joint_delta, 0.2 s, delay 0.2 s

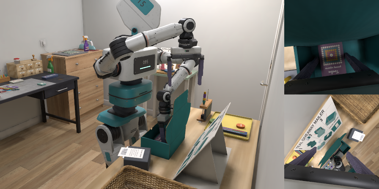R joints 120 28 -91 80 -66 104 -75, 480 -133 391, 4 3 -100, -75 -65 -5, 128. L joints 99 -9 -123 95 86 -59 115, 375 -65 19, 17 3 -99, 17 -99 0, 113. Torso joints 386. Base. Camera 973 -1104 691, -58 75 -32, 79 61 2

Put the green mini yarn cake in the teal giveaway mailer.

R500500500501500500500500 L508503508507506494499500 B500500500
